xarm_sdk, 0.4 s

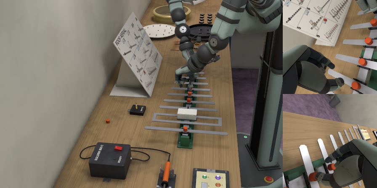R 331 125 882, 0 -1 -100, -26 97 -1, 14, tips 13 21 104, 13 58 106, 6 37 62, -9 34 55. L 403 292 922, 0 0 -100, -71 71 0, 13, tips 13 -21 104, 13 -58 106, 6 -36 62, -8 -34 55. Base. Camera 648 1535 1638, -5 -86 -51, -100 8 -5
right.set_servo_cartesian([331.3, 125.2, 881.6, -179.7, 0.2, -165.0])
right.set_gripper_position(148)
right.move_thumb(12.8, 20.7, 104.1)
right.move_index(12.9, 57.9, 105.6)
right.move_middle(5.6, 36.7, 62.2)
right.move_ring(-8.7, 34.1, 55.4)
left.set_servo_cartesian([402.8, 292.4, 921.7, -179.8, 0.1, -134.9])
left.set_gripper_position(140)
left.move_thumb(12.9, -21.3, 104.4)
left.move_index(13.1, -58.1, 105.6)
left.move_middle(5.5, -36.3, 61.9)
left.move_ring(-8.3, -34.0, 55.2)
base.move(0.0, 0.0, 0.0)

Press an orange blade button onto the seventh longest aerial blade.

right.set_servo_cartesian([331.3, 121.9, 865.9, -179.6, -0.1, -164.9])
right.set_gripper_position(138)
right.move_thumb(12.6, 21.0, 104.2)
right.move_index(12.0, 57.9, 105.6)
right.move_middle(5.5, 36.9, 62.3)
right.move_ring(-8.7, 33.4, 54.6)
left.set_servo_cartesian([403.6, 292.7, 921.3, -179.9, 0.0, -134.9])
left.set_gripper_position(136)
left.move_thumb(12.8, -21.3, 104.4)
left.move_index(13.1, -57.3, 105.5)
left.move_middle(5.5, -36.3, 62.1)
left.move_ring(-8.2, -33.9, 54.6)
base.move(0.1, 0.1, 0.0)
